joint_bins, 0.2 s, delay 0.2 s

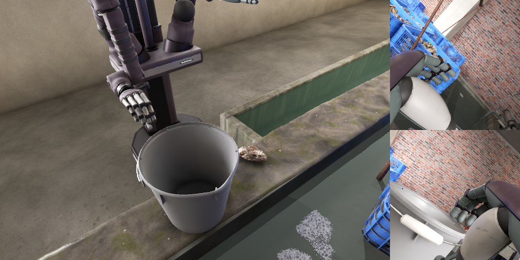R joints -10 43 -23 137 -8 -87 -5, 607 -264 269, 77 2 -64, 64 2 77, 66, tips 15 1 140, 21 82 141, 4 82 141, -12 83 136, -27 86 121. L joints -23 -11 0 147 29 -48 43, 529 146 573, 78 -62 -8, -62 -78 -9, 114, tips 15 24 137, 21 -109 141, 4 -109 141, -13 -110 136, -28 -111 118. Torso joints 500. Camera 1179 -396 685, -69 35 -64, 52 85 -9

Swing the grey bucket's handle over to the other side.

130 136 131 113 131 135 128 147 128 128 128 128 128 128 128 128 128 128 128 128 128 128 128 128 128 128 128 128 128 128 255 128 128 128 128 128 128 128 128 128 128 128 128 128 128 128 128
